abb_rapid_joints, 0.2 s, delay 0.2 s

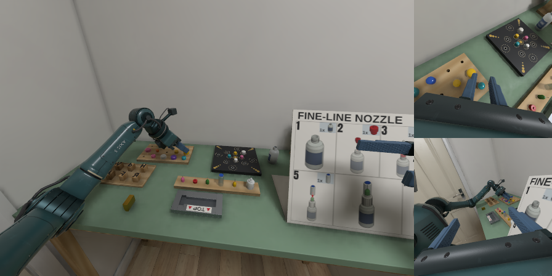R joints 31 37 17 111 -57 90 -25, 388 -229 1062, 12 99 -7, 99 -12 -11, 110. L joints 58 34 -31 79 -113 81 -21, 636 221 882, 47 -45 -76, -70 -72 -1, 27. Torso joints 255. Base. Camera 119 18 1212, 87 18 -46, 20 -98 0
T_ROB_R: MoveAbsJ [30.8,37.3,17.2,111.1,-57.2,89.9,-25.4], vmax, fine, tool0;
T_ROB_R: g_MoveTo 110.0;
T_ROB_L: MoveAbsJ [58.1,34.3,-30.9,79.1,-112.8,80.9,-20.9], vmax, fine, tool0;
T_ROB_L: g_MoveTo 26.7;
Set_torso [254.7];
Set_base [0.0,0.0,0.0];

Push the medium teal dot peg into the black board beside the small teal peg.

T_ROB_R: MoveAbsJ [30.9,37.4,17.2,111.1,-57.2,89.8,-25.3], vmax, fine, tool0;
T_ROB_L: MoveAbsJ [56.6,34.7,-30.7,80.1,-113.1,81.1,-20.7], vmax, fine, tool0;
Set_base [-0.2,0.1,0.0];
